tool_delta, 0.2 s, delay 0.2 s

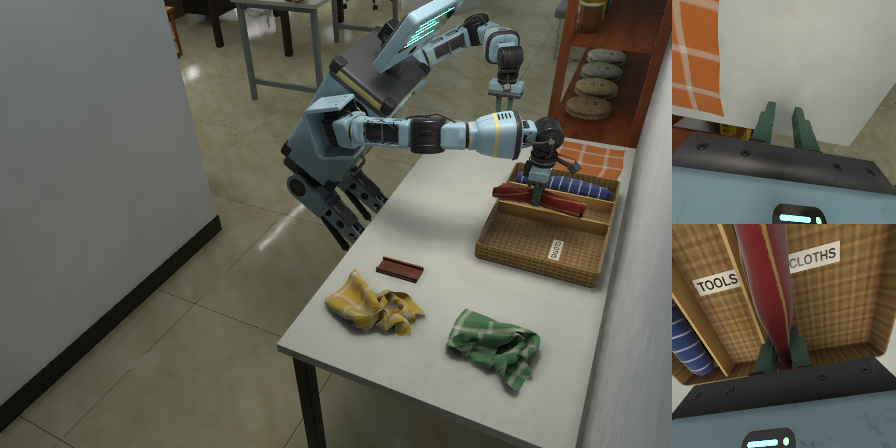R 507 913 1282, 1 100 0, -46 1 -89, 17. L 539 902 1808, 0 100 0, -88 0 47, 25. Base. Camera 1825, -4 60 80, 100 7 0

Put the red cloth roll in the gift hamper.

R500500499500500500491 L500501500 B505516500
